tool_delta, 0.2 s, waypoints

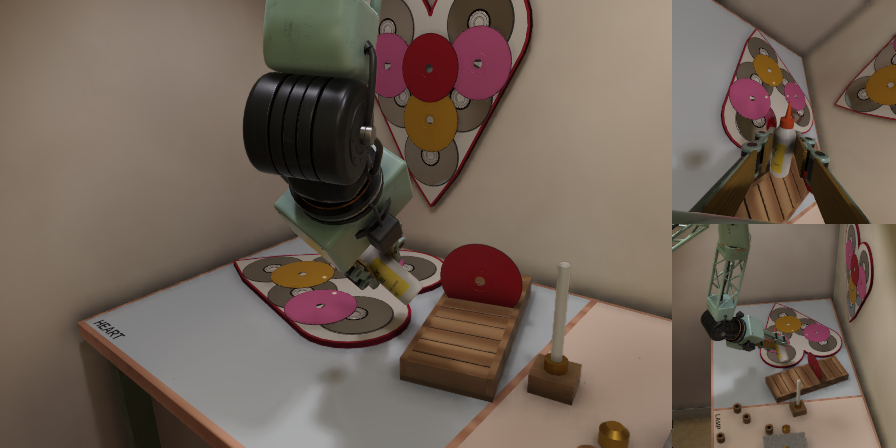R 40 290 672, 19 67 72, 71 -60 37, 35. Camera 411, -2 32 95, 100 6 0

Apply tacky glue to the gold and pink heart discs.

R486490478503515515491
